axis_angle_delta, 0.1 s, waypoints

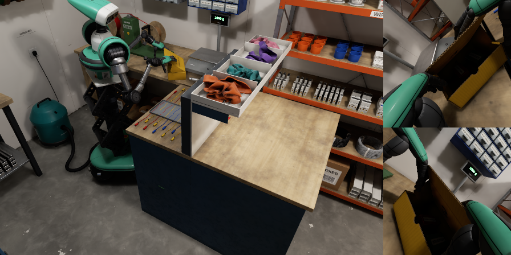R 478 -57 978, 52 17 -84, 79 27 55, 96, tips 15 -12 123, 19 110 122, 4 107 125, -13 107 121, -27 101 104. L 497 118 985, 18 1 -98, -77 62 -13, 96, tips 15 12 123, 21 -104 125, 5 -101 127, -13 -105 122, -28 -105 102. Base. Camera -412 -1875 1982, 40 66 -63, 86 -51 1

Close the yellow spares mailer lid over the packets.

right position: -0.5 -0.1 -3.1; rotation: 0.33 -0.94 0.05 8.7; gripper: 9.3; thumb: 0.0 0.0 0.0; index: 0.2 -0.9 0.3; middle: 0.0 0.0 0.0; ring: 0.0 0.0 0.0; little: -0.1 0.3 -0.1
left position: 3.7 -0.9 0.1; rotation: -0.66 0.66 0.35 15.3; thumb: 0.0 0.0 0.1; index: 0.0 -0.1 0.0; middle: -0.1 -0.5 -0.1; ring: 0.0 -0.1 0.0; little: 0.0 0.0 0.0
base: 0.0 0.0 0.0
